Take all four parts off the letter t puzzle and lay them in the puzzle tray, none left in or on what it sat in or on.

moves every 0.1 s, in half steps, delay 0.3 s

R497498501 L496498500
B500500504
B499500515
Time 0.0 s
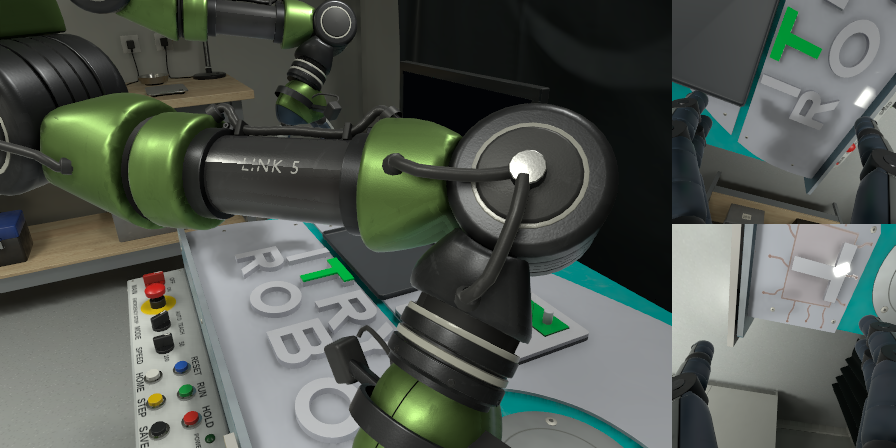C525 R510582297500600500576500565126t500425646i512574647m488574647e444519341 L484571454500600500424500435126t500575645i512426647m488426647e415492449

B498500529
B497500543
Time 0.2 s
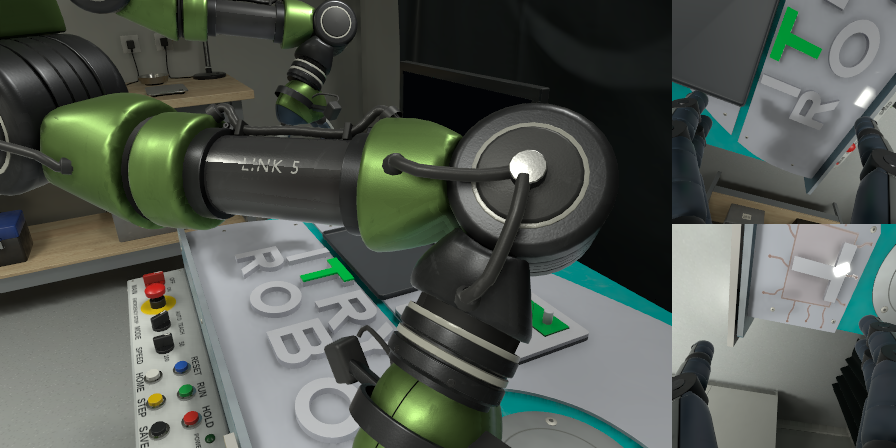C525 R510582297500600500576500565126t500425646i512574647m488574647e444519341 L484571454500600500424500435126t500575645i512426647m488426647e416492449

B497500555
B496500565
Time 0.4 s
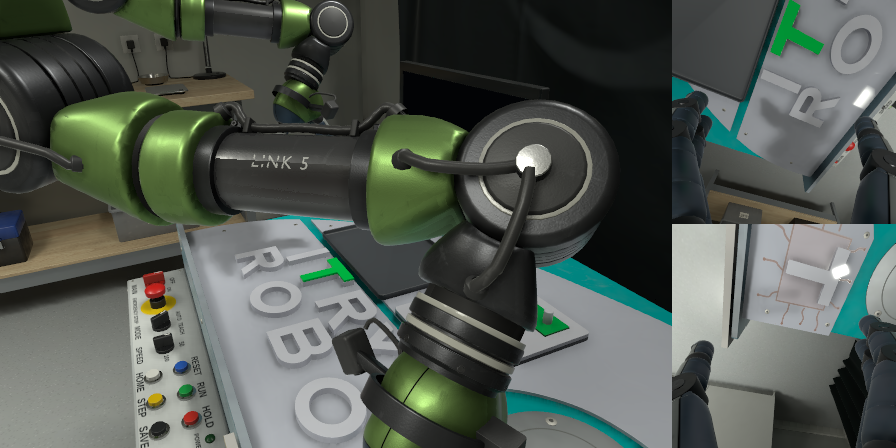C525 R512582300500600500574500567126t500425646i512574647m488574647e444519343 L482571457499600500426500433126t500575645i512426647m488426647e414492450

B495500572
B495500575
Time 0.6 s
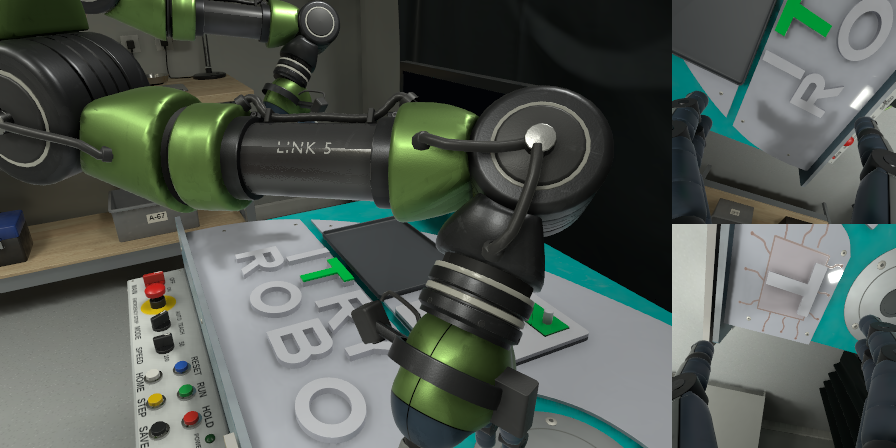C525 R517582310500600500570500572126t500425646i512574647m488574647e446519347 L476571464499600500431500428126t500575645i512426647m488426647e410492452

B495499575
B496499572
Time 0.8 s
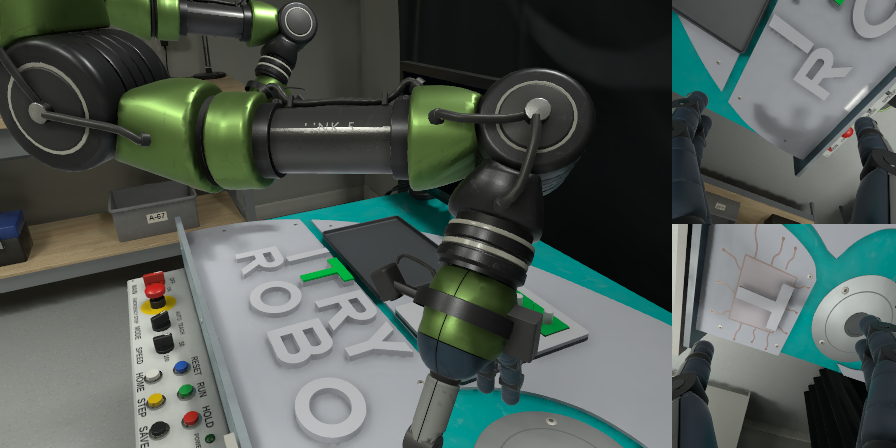C525 R522582325500600500562500578126t500425646i512574647m488574647e448519354 L466571474499600500438500422126t500575645i512426647m488426647e402492455

B496500567
L498498499 B496500558
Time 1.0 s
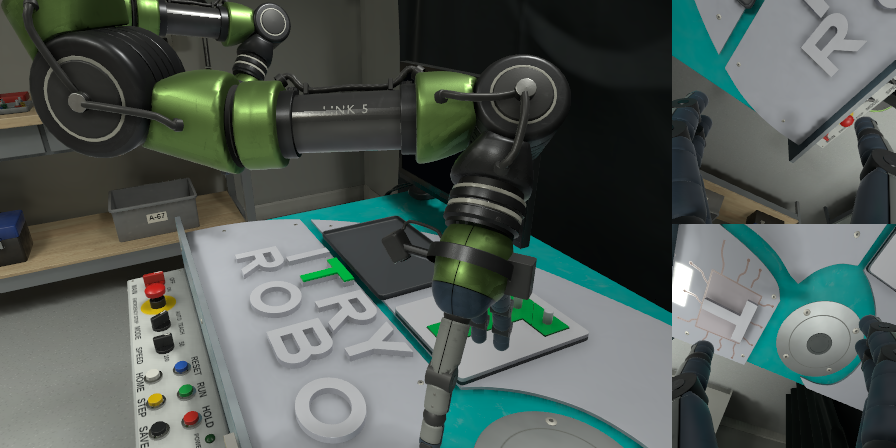C525 R527582342500600500553500585126t500425646i512574647m488574647e450519362 L454571484500600500447500415126t500575645i512426647m488426647e393492458

B497500546
B498500533
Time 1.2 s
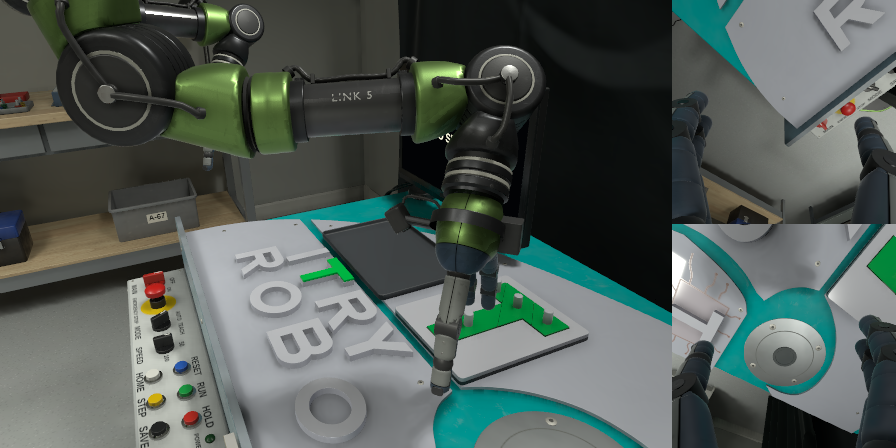C525 R530582358500600500544500590126t500425646i512574647m488574647e451519370 L442571492500600500456500410126t500575645i512426647m488426647e384492459

B499500518
hold
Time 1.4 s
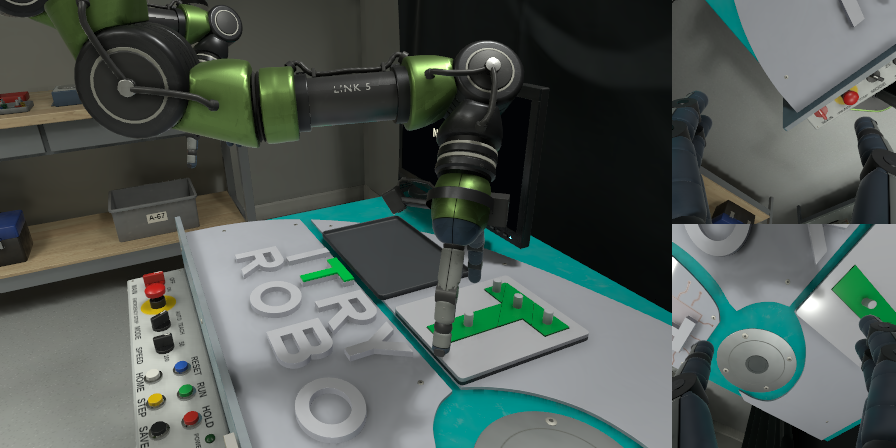C525 R530582370500600500536500593126t500425646i512574647m488574647e451519377 L433571497500600500464499407126t500575645i512426647m488426647e376492460

hold
hold
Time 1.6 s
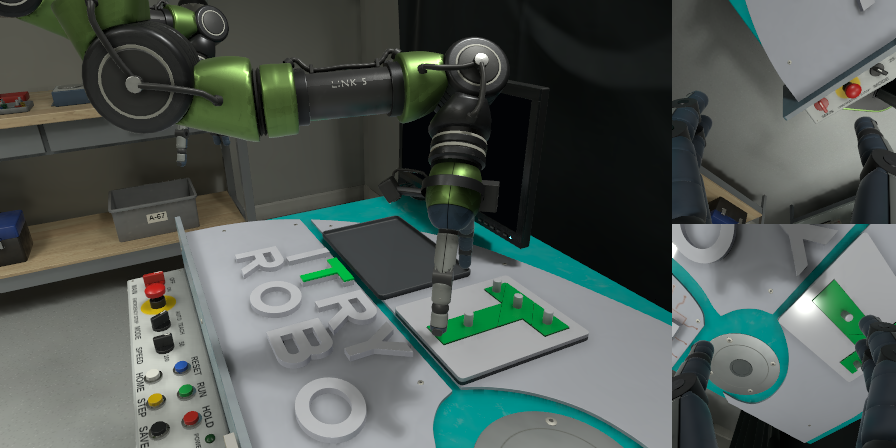C525 R530582377500600500532500595126t500425646i512574647m488574647e451519381 L427571499500600500468500405126t500575645i512426647m488426647e372492460

hold
hold
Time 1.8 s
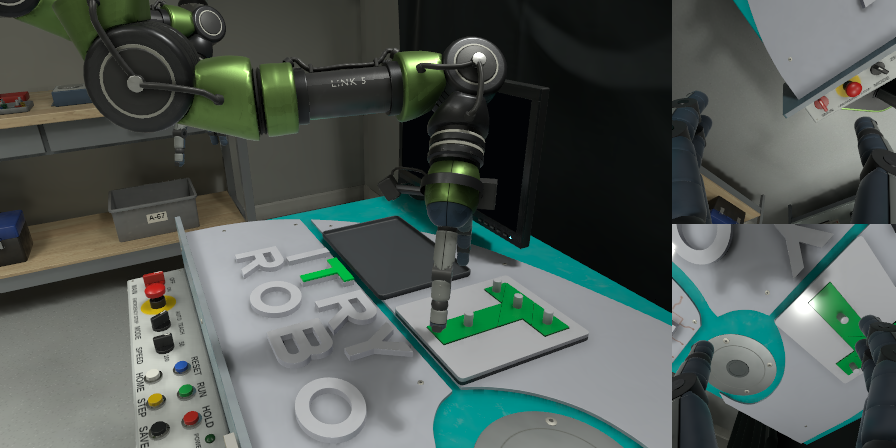C525 R530582378500600500532500595126t500425646i512574647m488574647e451519382 L427571499500600500468500405126t500575645i512426647m488426647e371492460

hold
hold
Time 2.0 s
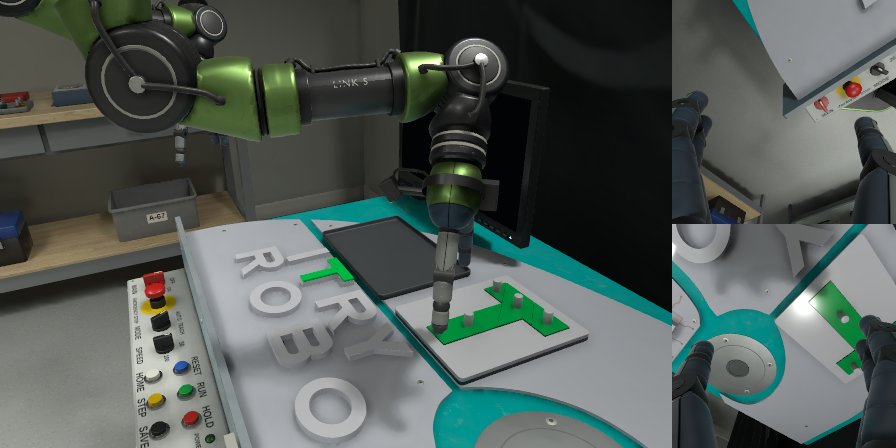C525 R531582377500600500532500595126t500425646i512574647m488574647e451519382 L427571499500600500468500405126t500575645i512426647m488426647e371492460

hold
R504500505503492499500t500504500i500496500m500496500
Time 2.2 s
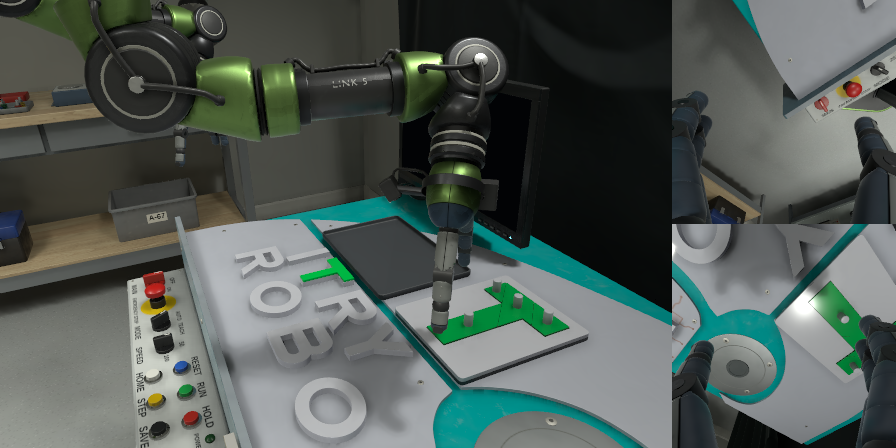C525 R530582378500600500532500595126t500425646i512574647m488574647e450519382 L427571499500600500468500405126t500575645i512426647m488426647e371492460

R510502514504484500500t500512500i500488500m500488500
R520504524504472500500
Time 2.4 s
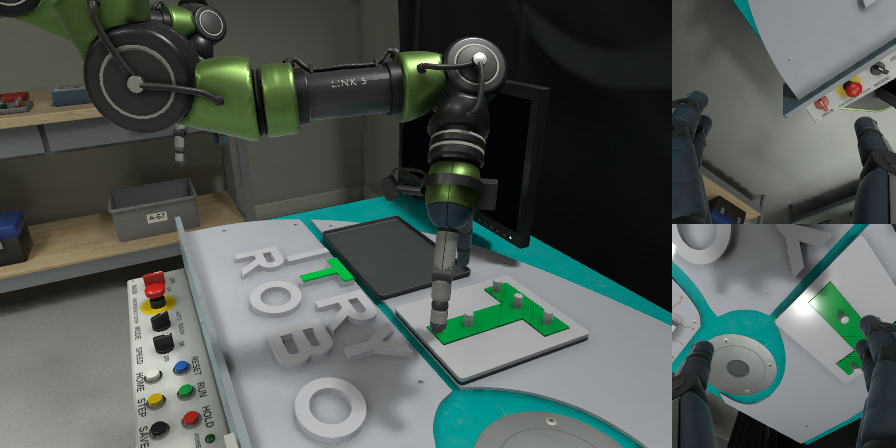C525 R530582378500600500532500595126t500425646i512574647m488574647e450519382 L427571500500600500468500405126t500575645i512426647m488426647e371492460

R526504533507464500500t500511499i500489499m500489499
R532504539507458500500t500511499i500490499m500490499
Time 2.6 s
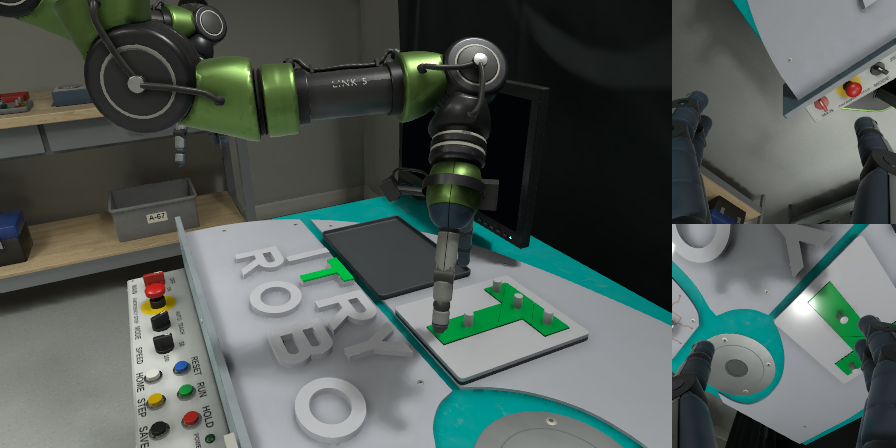C525 R531582378500600501530499595126t500427646i512571647m488571647e451519382 L427571499500600500468500405126t500575645i512426647m488426647e371492460

R531504541507456500500t500511500i500489500m500489500
R531506541507454500500t500512500i500488500m500488500
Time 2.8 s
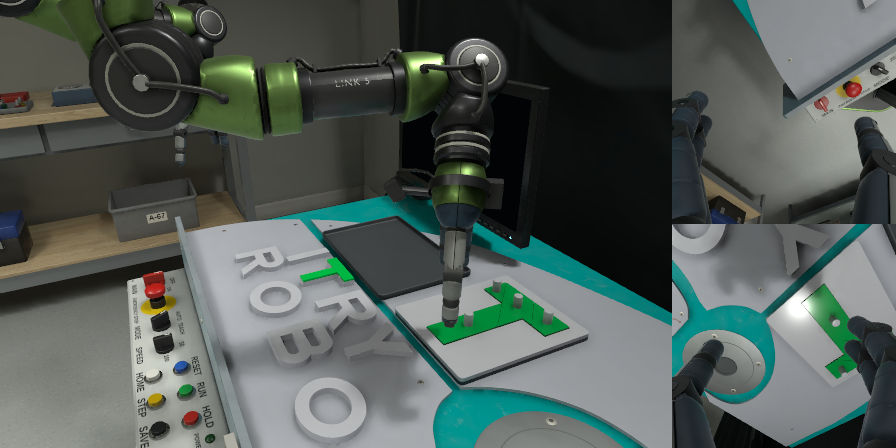C525 R533583380499600502522498598109t500436646i512562647m488562647e451518382 L427571499500600500468500405126t500575645i512426647m488426647e371492460

R529504540507454500500t500513500i500487500m500487500
R529502540506456499500t500512500i500488500m500488500
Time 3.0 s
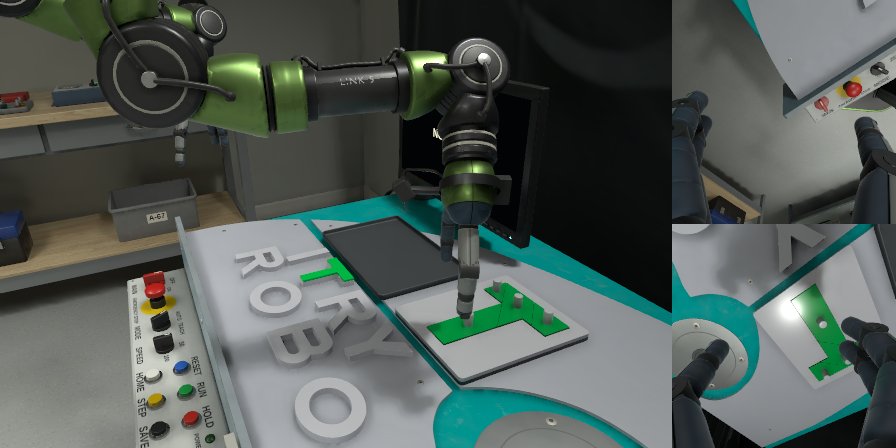C525 R536583384499600504509496600097t500442645i512557646m488557646e453518383 L427571499500600500468500405126t500575645i512426647m488426647e371492460

R528502541504456498500t500512500i500488500m500488500
R527502540504456498500t500512500i500488500m500488500
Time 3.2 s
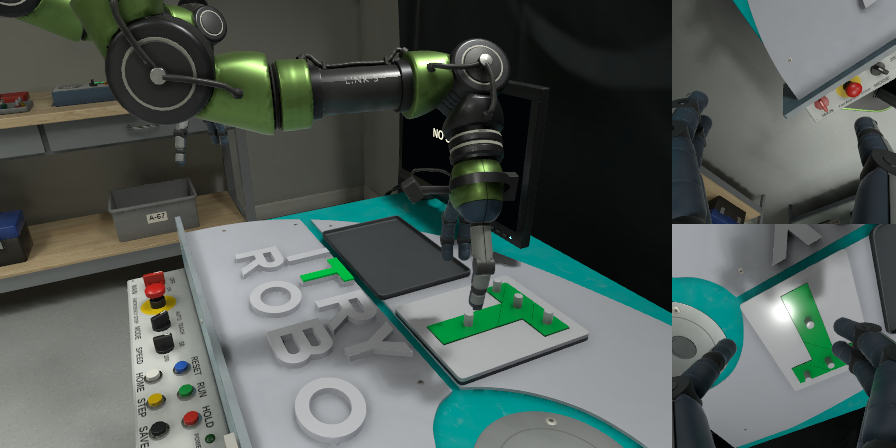C525 R539584388498600506495494600084t500449645i512550647m488550647e454517384 L427571500500600500468500405126t500575645i512426647m488426647e371492460

R527502543504454498500t500512500i500488500m500488500
R527500543501454498500t500512500i500488500m500488500
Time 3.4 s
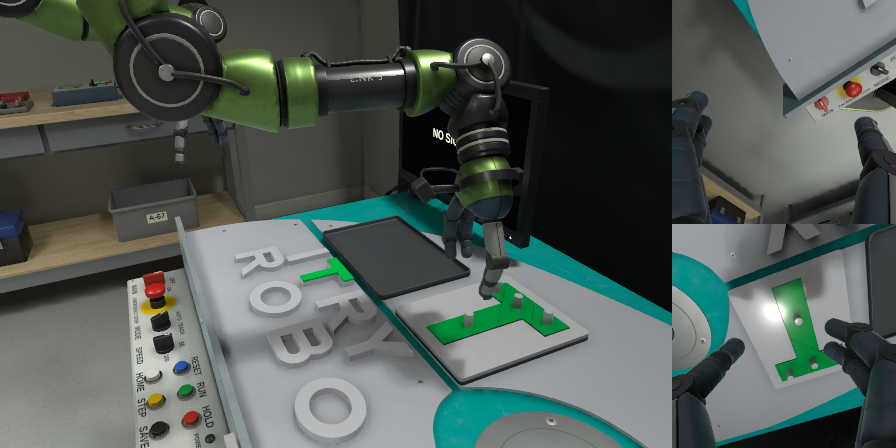C525 R541584391497600507484493598072t500455645i512544646m488544646e456517385 L427571499500600500468500405126t500575645i512426647m488426647e371492460

R525500542501456498500t500512500i500488500m500488500
R525498542499456497500t500512500i500488500m500488500
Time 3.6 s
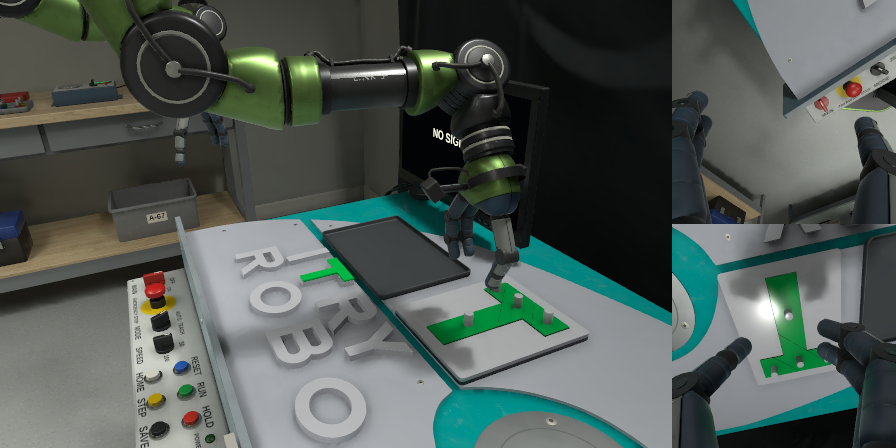C525 R544585395496600508468492594055t500463645i512536647m488536647e457516386 L427571499500600500468500405126t500575645i512426647m488426647e371492460

R525498542500456496500t500504499i500497499m500497499
R525498542499454494500t500514495i500489497m500489497
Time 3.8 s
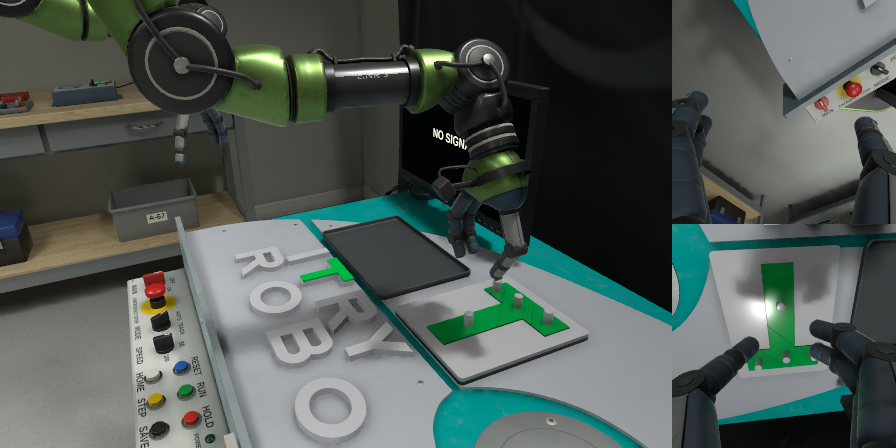C525 R547585399495600507455492589042t500470646i512529647m488529647e458516387 L427571499500600500468500405126t500575645i512426647m488426647e371492460

R524498544499454494500t500502500i500498500m500498500
R524496544499456494500t500512497i500491498m500491498
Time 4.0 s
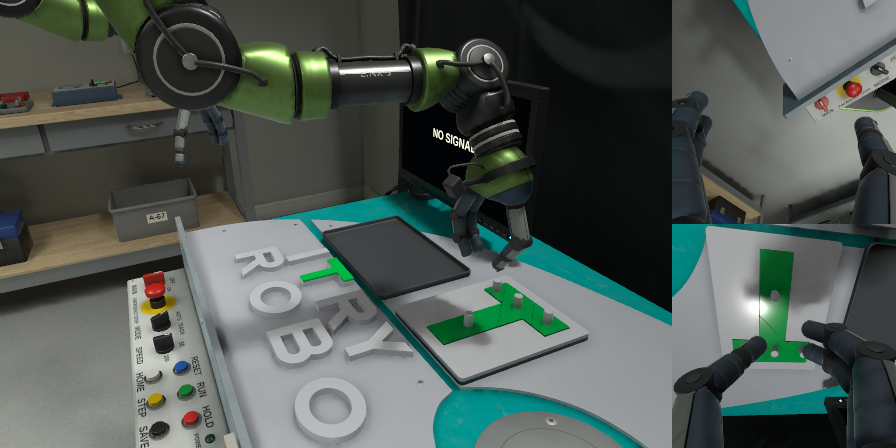C525 R549585403495600506443492582028t500477646i512522647m488522647e460515389 L427571499500600500468500405126t500575645i512426647m488426647e371492460

R526494545497456493500t500496503i500501502m500501502
R524494544497456493500t500504499i500496499m500496499
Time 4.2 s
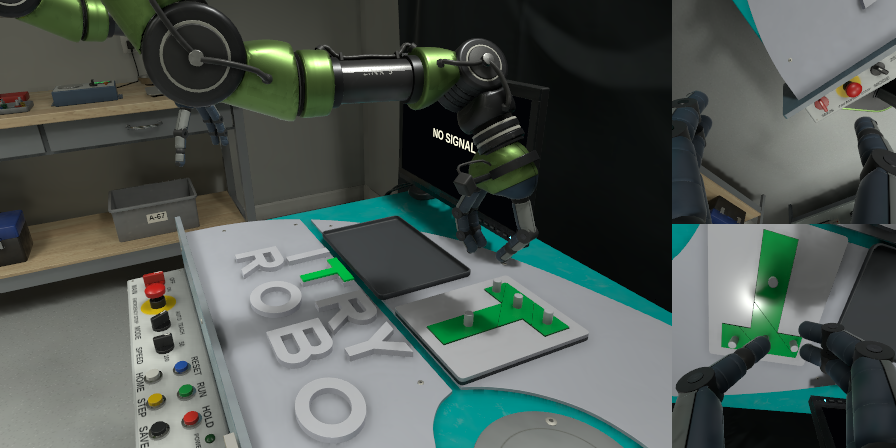C525 R552585407495600505432493573020t500482643i512519645m488519645e461514390 L427571499500600500468500405126t500575645i512426647m488426647e371492460

R524494541495458492500t500494502i500503501m500503501
R519496533497466493500i500502501m500502501
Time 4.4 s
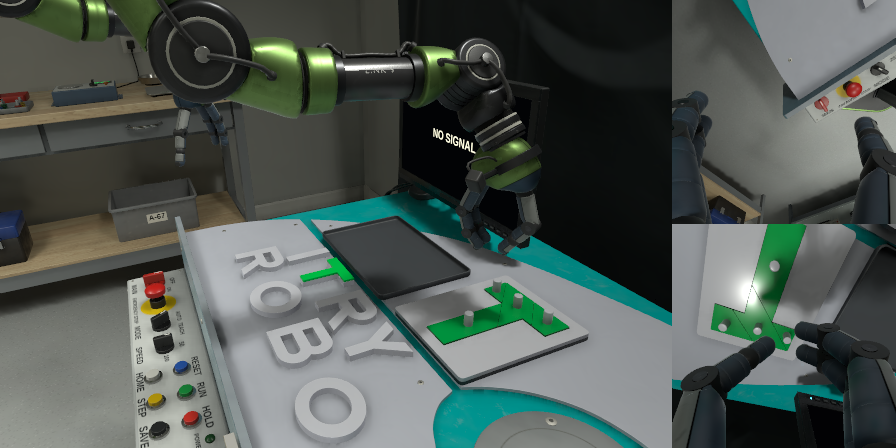C525 R554585411496600504423494564014t500485643i512516645m488516645e462514391 L427571499500600500468500405126t500575645i512426647m488426647e371492460

R513494525499476494500
R506496513499488497500
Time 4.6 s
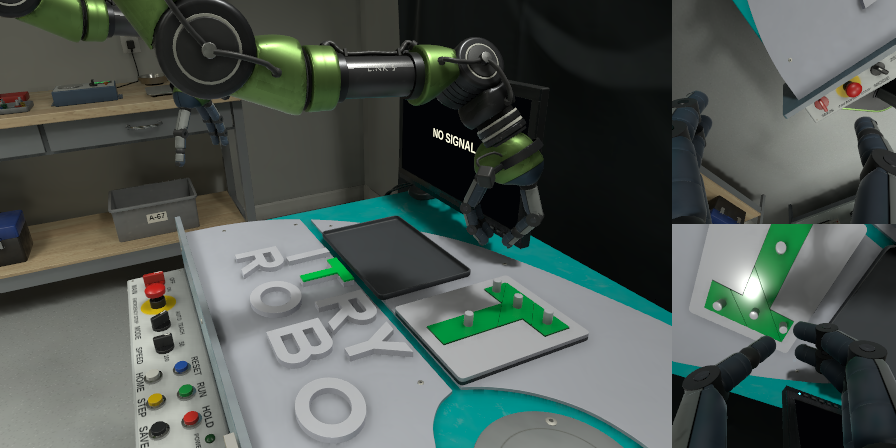C525 R557585415497600502415497553014t500485644i512516646m488516646e463513392 L427571499500600500468500405126t500575645i512426647m488426647e371492460

hold
hold
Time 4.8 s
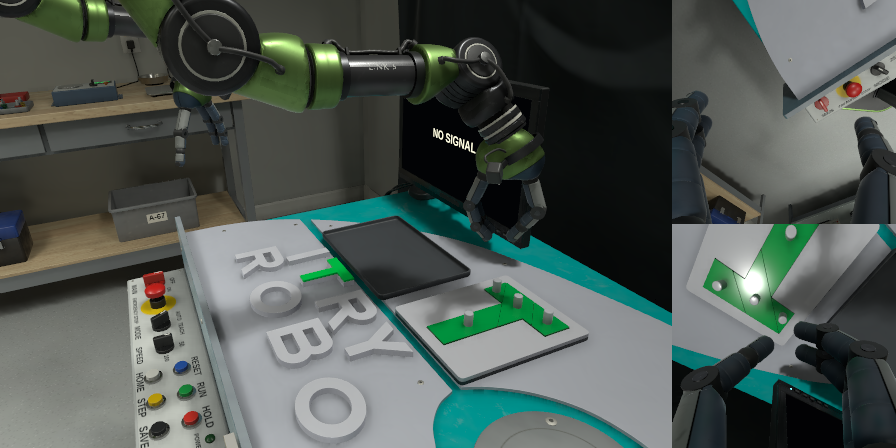C525 R558585417499600501411499545018t500482645i512517646m488517646e464512394 L427571499500600500468500405126t500575645i512426647m488426647e371492460

hold
hold
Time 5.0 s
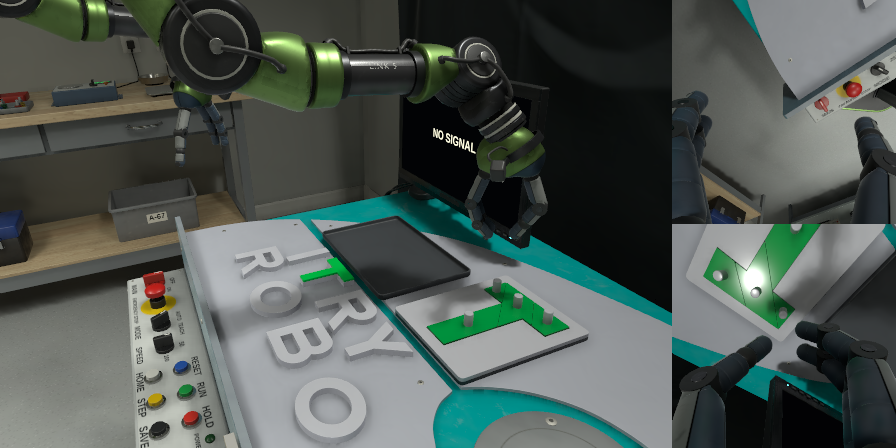C525 R559585419500600500409500541021t500480645i512519647m488519647e464512394 L427571499500600500468500405126t500575645i512426647m488426647e371492460

hold
R495496497
hold
R495496497
hold
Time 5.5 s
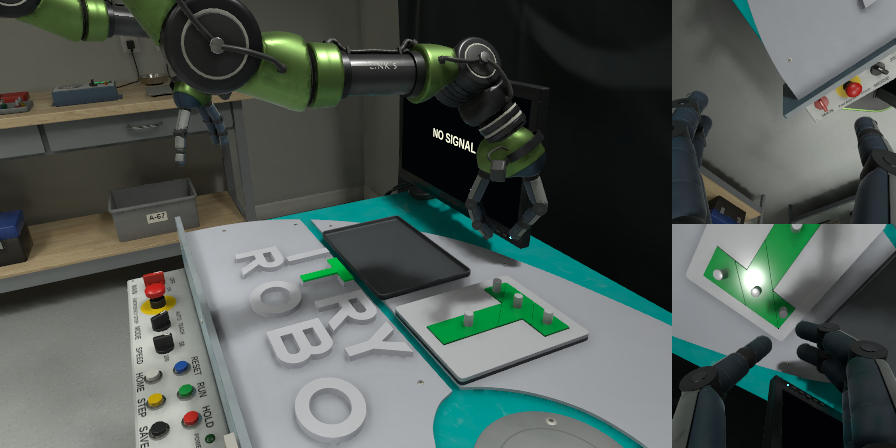C525 R559585419500600500409500541021t500480645i512519647m488519647e464512394 L427571499500600500468500405126t500575645i512426647m488426647e371492460

hold
R496502500 L497502498
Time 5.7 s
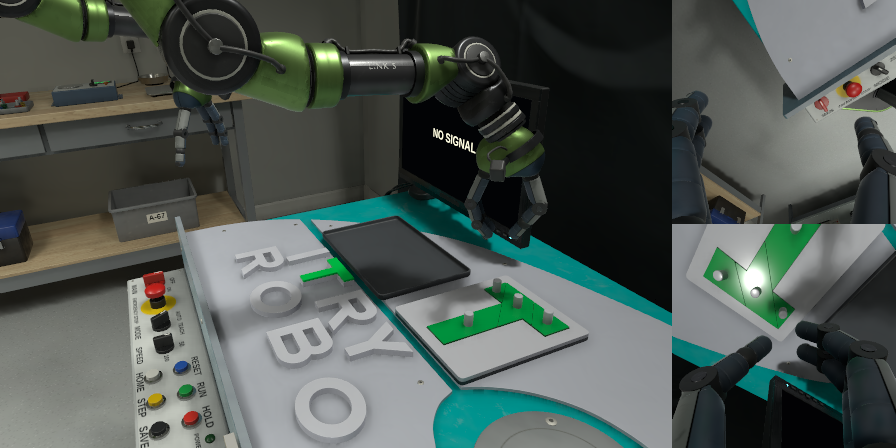C525 R559585419500600500409500541021t500480645i512519647m488519647e464512394 L427571499500600500468500405126t500575645i512426647m488426647e371492460

R496514500e503516502 L497516498e504512505
R497532501e503534502 L497534498e504530505
R498548499e503548502 L497550498e504544505
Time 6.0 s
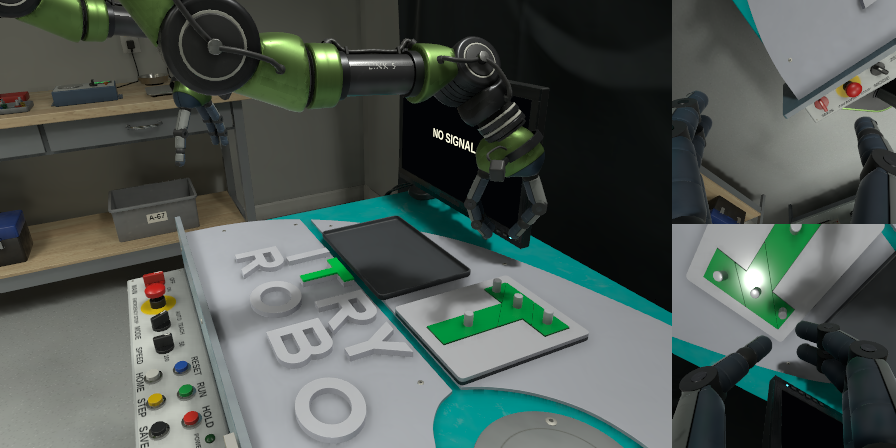C525 R559584419500600500409500541021t500480645i512519647m488519647e464512394 L427571499500600500468500405126t500575645i512426647m488426647e371492460

R498552499e505550503 L498552499e504546505
R498546499e503550502 L498546499e503548502
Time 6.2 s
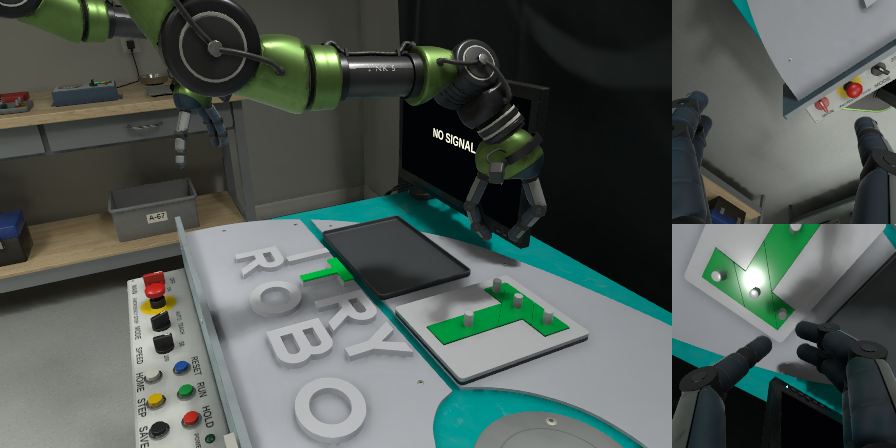C525 R559586419500600500409500541021t500480645i512519647m488519647e464513394 L427573499500600500468500405126t500575645i512426647m488426647e371492460

R497532498e502538501 L497530498e502536501
hold
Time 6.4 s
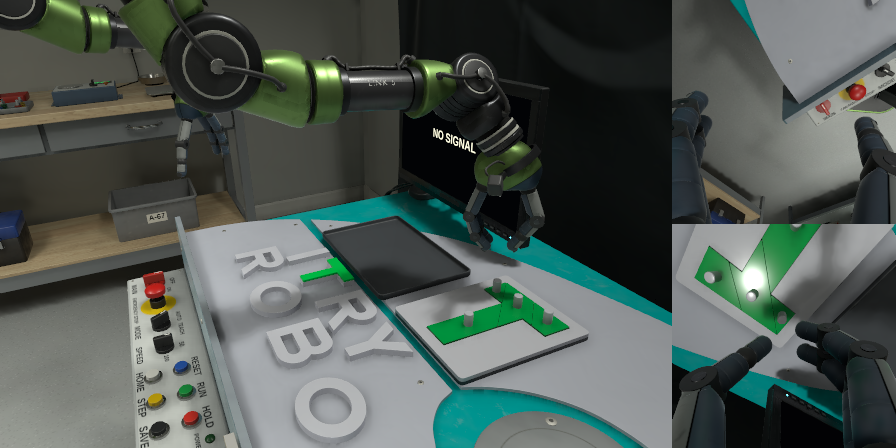C525 R559591419500600500409500541021t500480645i512519647m488519647e464517394 L427578499500600500468500405126t500575645i512426647m488426647e371496460

hold
hold
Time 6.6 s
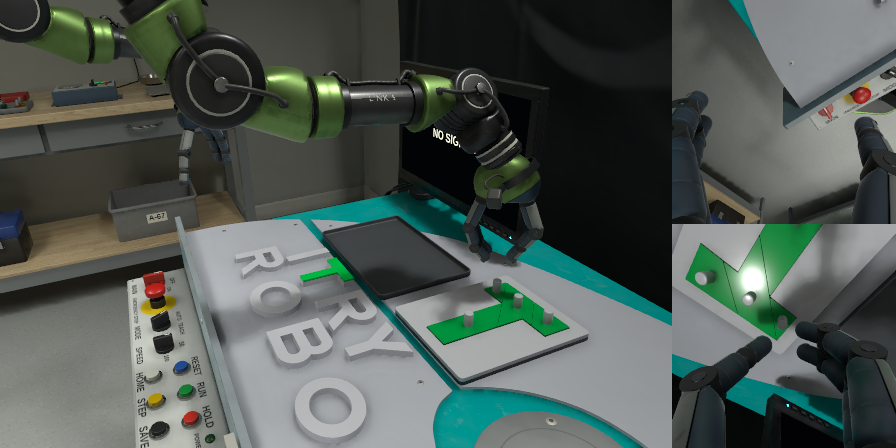C525 R559595419500600500409500541021t500480645i512519647m488519647e464522394 L427582500499600500468500405126t500575645i512426647m488426647e371501460

R498498499
hold
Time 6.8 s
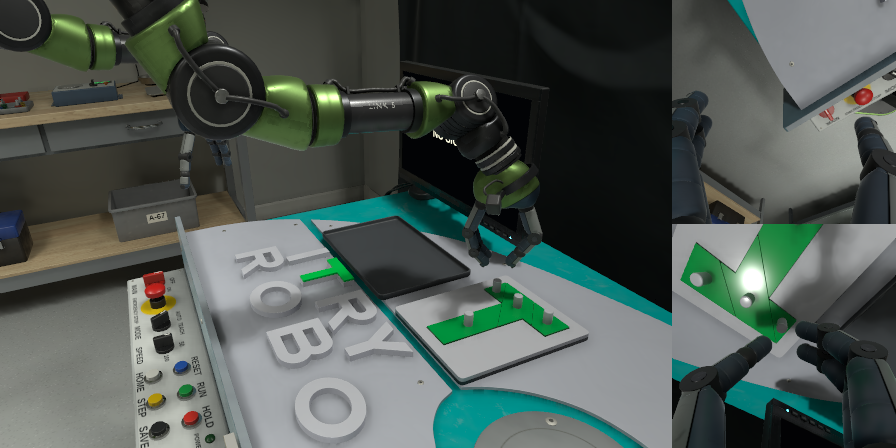C525 R559596419500600500409500541021t500480645i512519647m488519647e463524394 L427583500500600500468500405126t500575645i512426647m488426647e371504460

hold
R502506497
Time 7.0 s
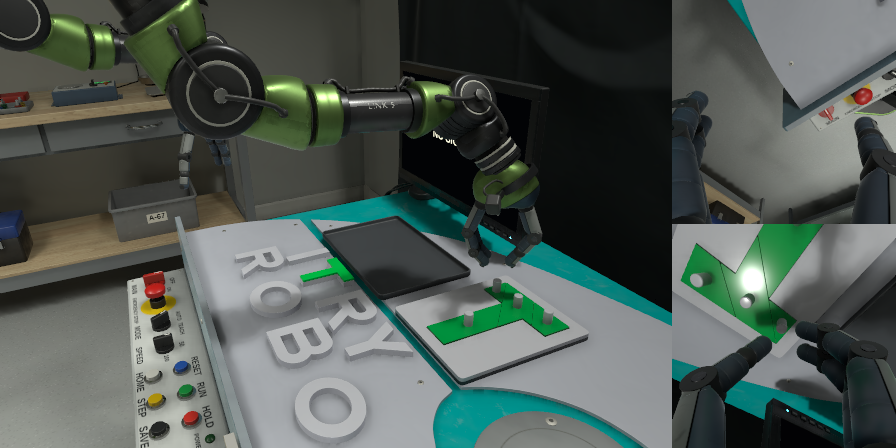C525 R559596419500600500409500541021t500480645i512519647m488519647e463524394 L427583499500600500468500405126t500575645i512426647m488426647e371504460

R505516496
R508526495
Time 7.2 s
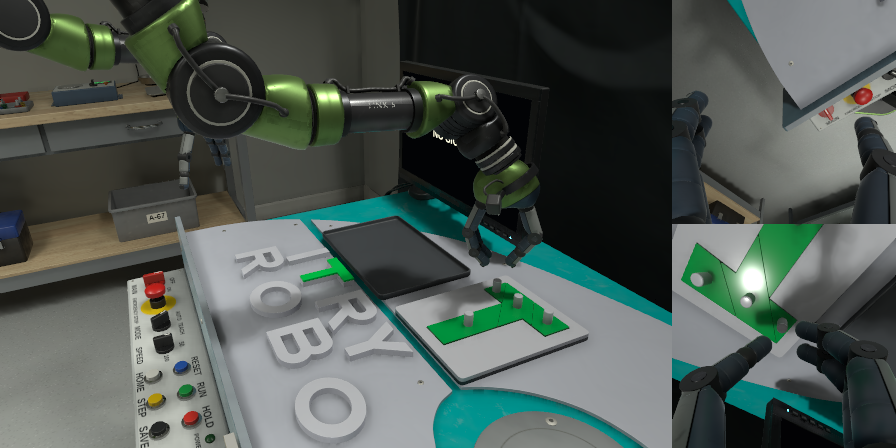C525 R559596419500600500409500541021t500480645i512519647m488519647e464524394 L427583499500600500468500405126t500575645i512426647m488426647e371504460

R508534495t500502500i500498500m500498500
R507536497t500503499i500497499m500497499
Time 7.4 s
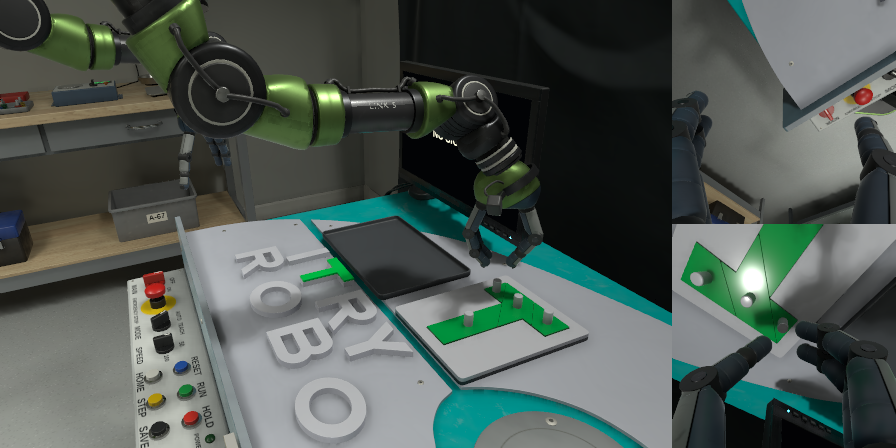C525 R559597419500600500409500541021t500480645i512519647m488519647e464524394 L427583499500600500468500405126t500575645i512426647m488426647e371504460

R502538497t500503500i500496500m500496500
R498532499t500504500i500495500m500495500
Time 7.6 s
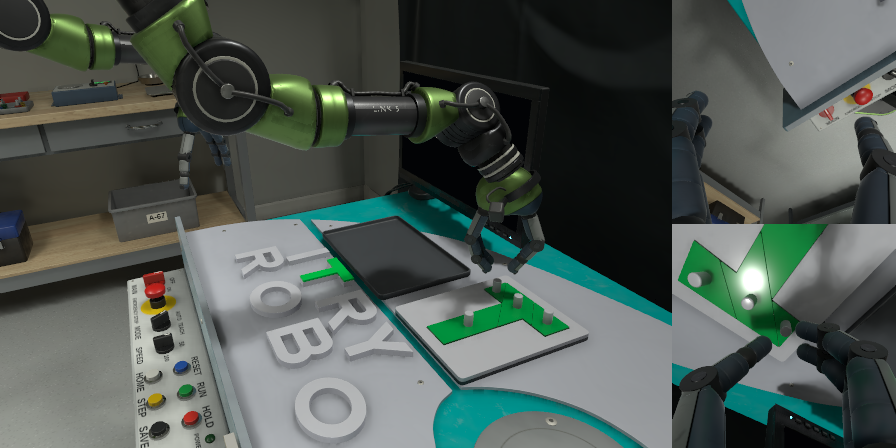C525 R560600419500600500409500541021t500480645i512519647m488519647e465523394 L427583499500600500468500405126t500575645i512426647m488426647e371504460

R498522499
R498512499t500504500i500495500m500495500
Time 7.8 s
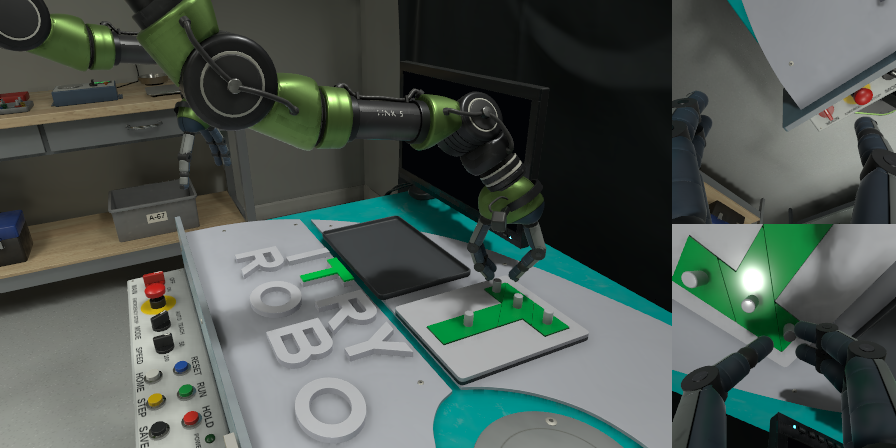C525 R561602418500600500409500541019t500482645i512518647m488518647e467522395 L427583499500600500468500405126t500575645i512426647m488426647e371504460

R497504498t500504500i500496500m500496500
Rt500501500i500499500m500499500
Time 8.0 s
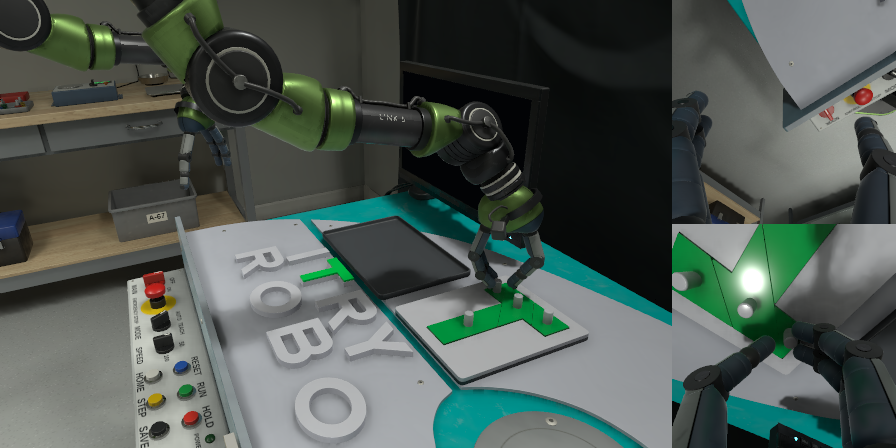C525 R561607418500600500409499541013t500484645i512515647m488515647e469521395 L427583499500600500468500405126t500575645i512426647m488426647e371504460

Rt500501499i500498499m500498499
hold
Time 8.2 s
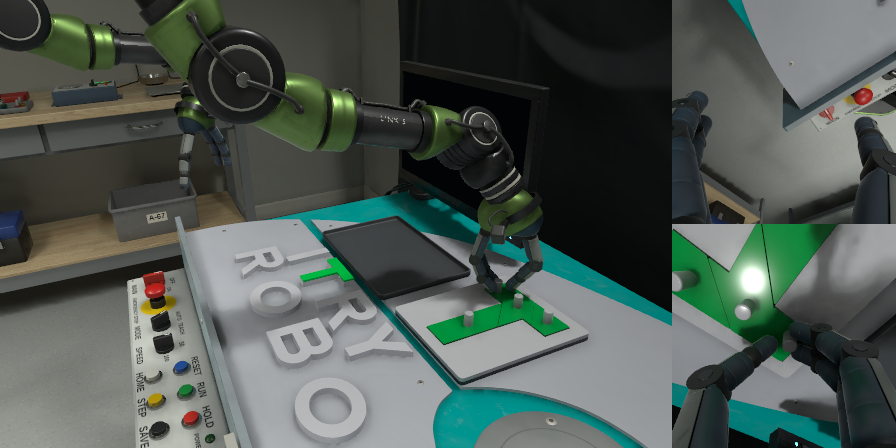C525 R561608418500600500409500541009t500486645i512512647m488512647e469521396 L427583499500600500468500405126t500575645i512426647m488426647e371504460

Rt500503499i500496499m500496499
Ri500497499
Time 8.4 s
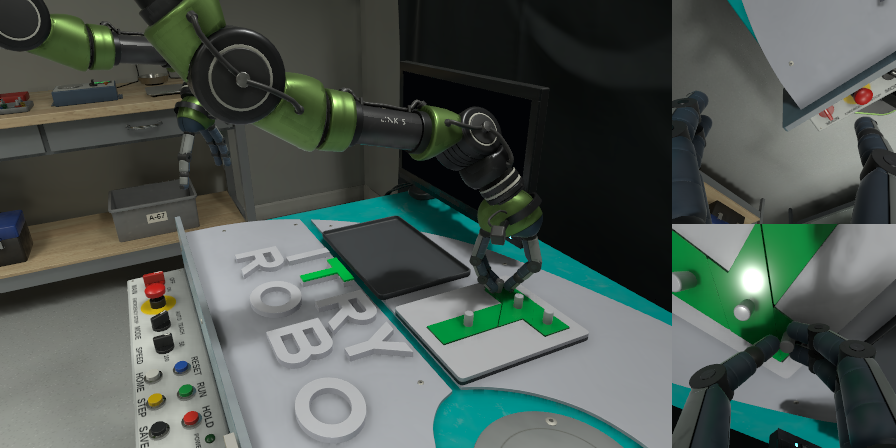C525 R561608418500600500409500541007t500487645i512511647m488511647e469521396 L427583499500600500468500405126t500575645i512426647m488426647e371504460

Rm500498500
R497490498
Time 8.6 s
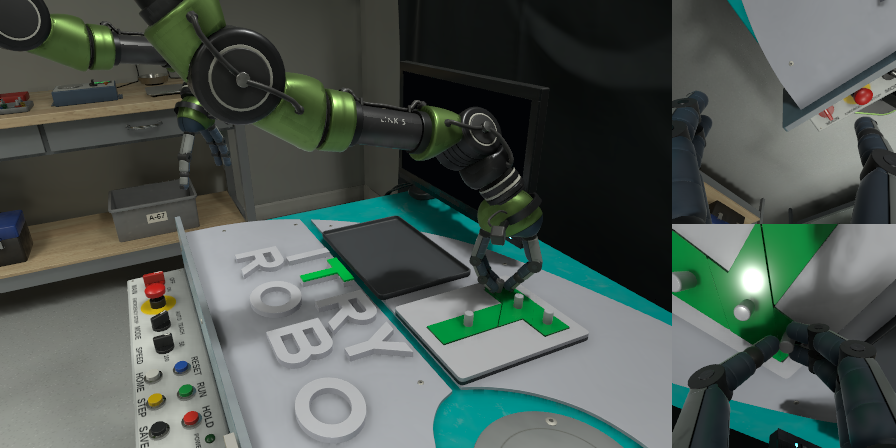C525 R561608418500600500409500541006t500488644i512511646m488511646e469521396 L427583499500600500468500405126t500575645i512426647m488426647e371504460

R498482499m500498499
R498472499i500499500
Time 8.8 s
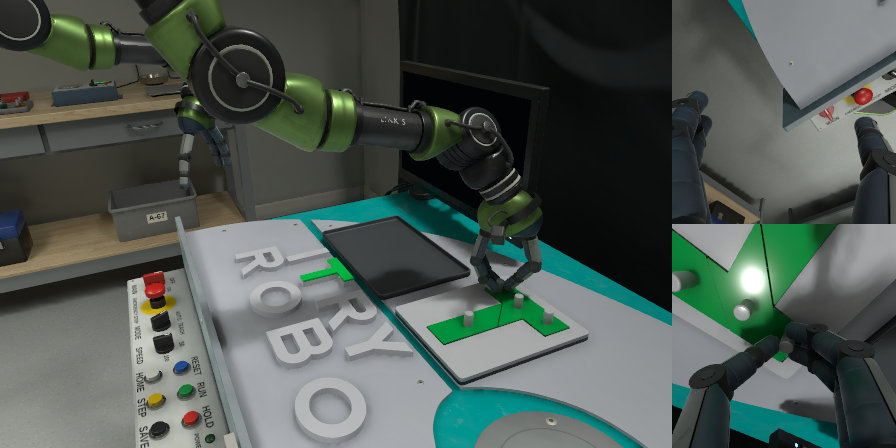C525 R561608418500600500409500541004t500488644i512510646m488510646e469521396 L427583499500600500468500405126t500575645i512426647m488426647e371504460

R494466501
R481464512
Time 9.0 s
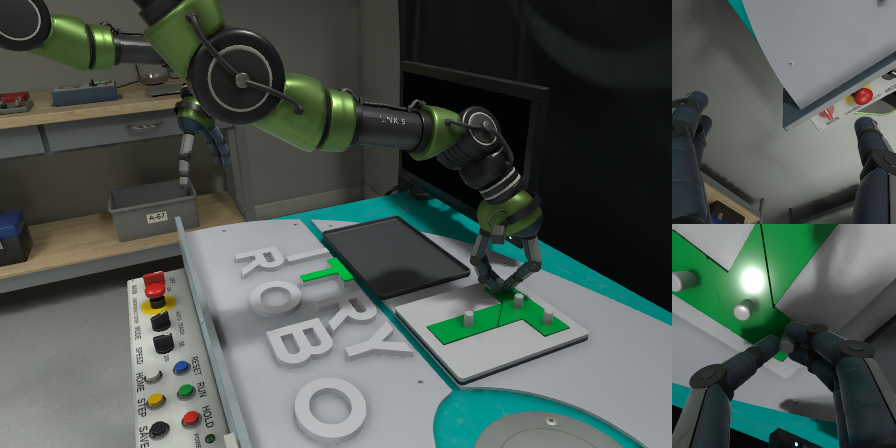C525 R561607418500600500409500541004t500489644i512510646m488510647e469521396 L427583499500600500468500405126t500575645i512426647m488426647e371504460

R463468524
R436478545
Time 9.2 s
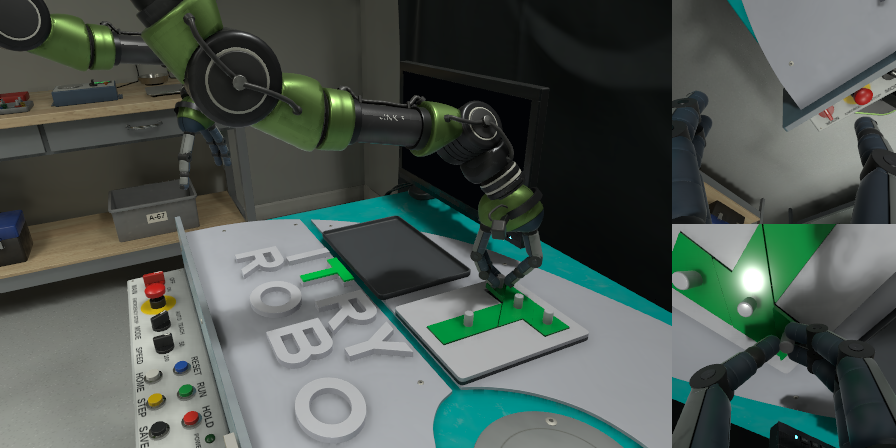C525 R561605418500600500409500541004t500489644i512510646m488510646e468521395 L427583499500600500468500405126t500575645i512426647m488426647e371504460

R416488563
R399496573
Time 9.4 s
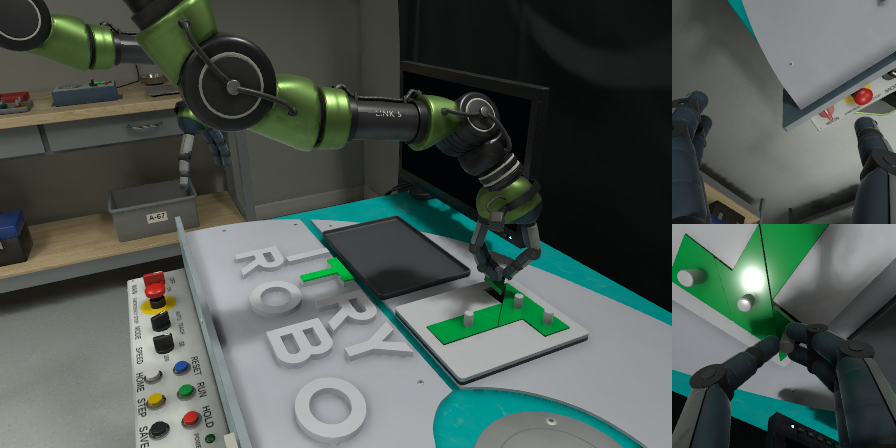C525 R560602420500600500409500541004t500489644i512510646m488510646e467523395 L427583499500600500468500405126t500575645i512426647m488426647e371504460

R396498579i500498499
R394500577
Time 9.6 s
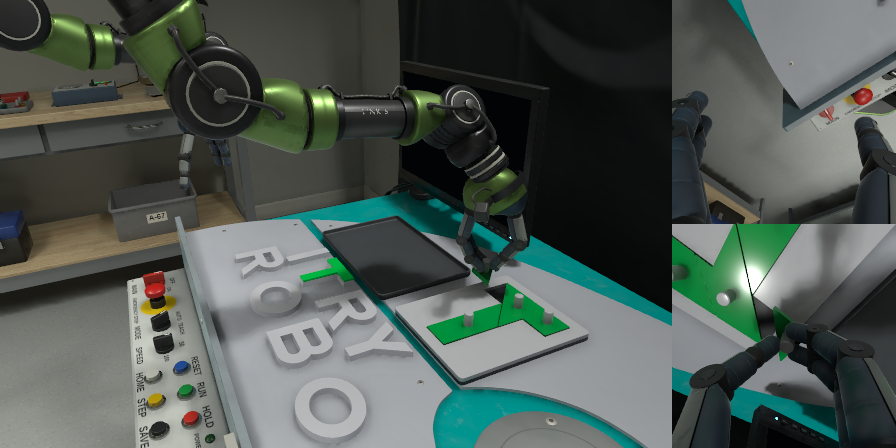C525 R556600422500600500409500541004t500489644i512510646m488510646e462525395 L427583499500600500468500405126t500575645i512426647m488426647e371504460

R397500577
R397502577
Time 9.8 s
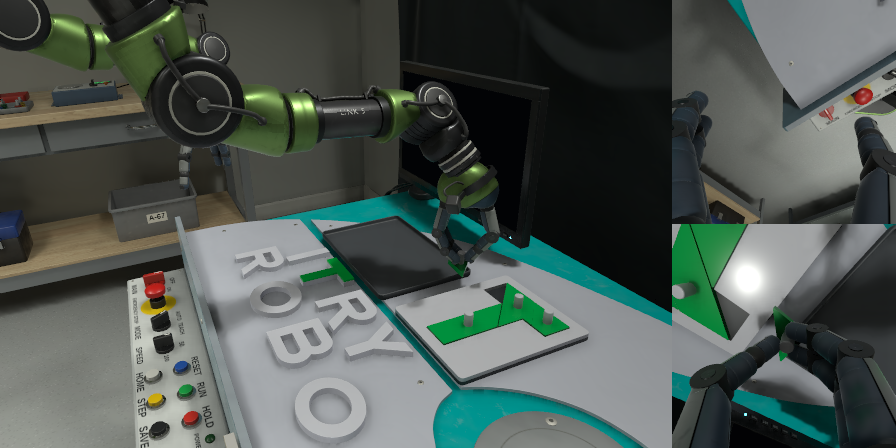C525 R548600429500600500409500541004t500489644i512510646m488510646e456527395 L427583499500600500468500405126t500575645i512426647m488426647e371504460

R397502577
R396504574
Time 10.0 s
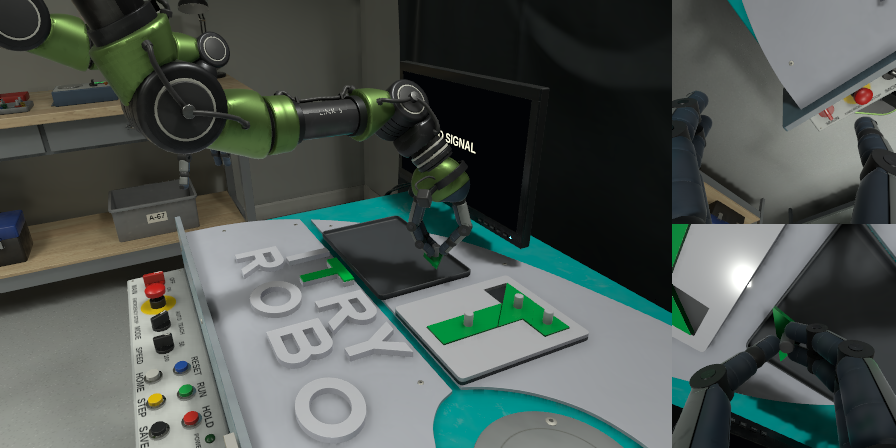C525 R539600436500600500409500541004t500489644i512510646m488510646e451529396 L427583499500600500468500405126t500575645i512426647m488426647e371504460

R402506573
R418506559
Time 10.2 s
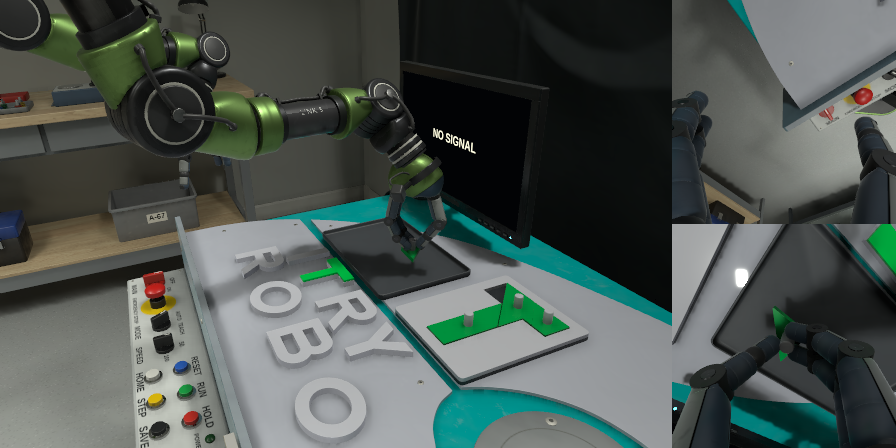C525 R530600443500600500409500541004t500489644i512509646m488510646e447530396 L427583499500600500468500405126t500575645i512426647m488426647e371504460

R439506544
R463502524
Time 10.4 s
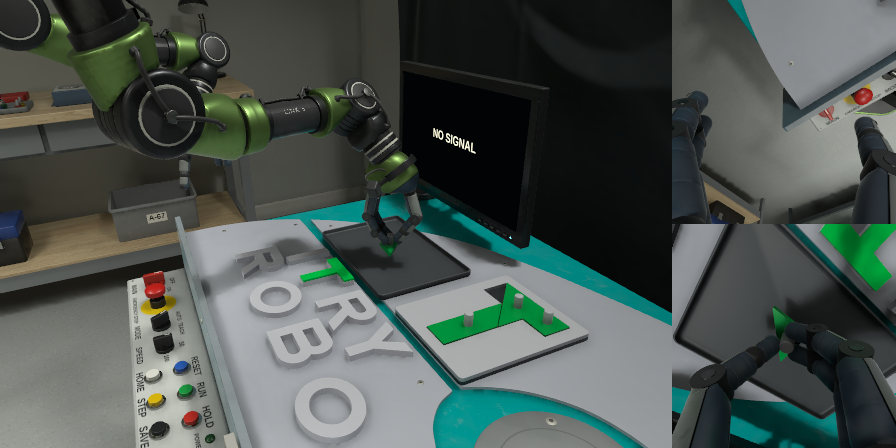C525 R519601451500600500409500541004t500489644i512509646m488510646e443531397 L427583499500600500468500405126t500575645i512426647m488426647e371504460

R484500511
hold
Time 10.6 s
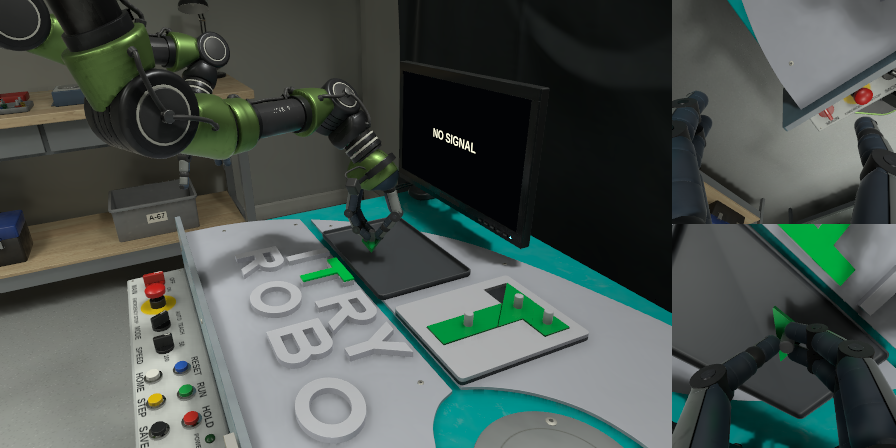C525 R513602455500600500409500541004t500489644i512509646m488510646e441531398 L427583499500600500468500405126t500575645i512426647m488426647e371504460

hold
R498498499500498500500
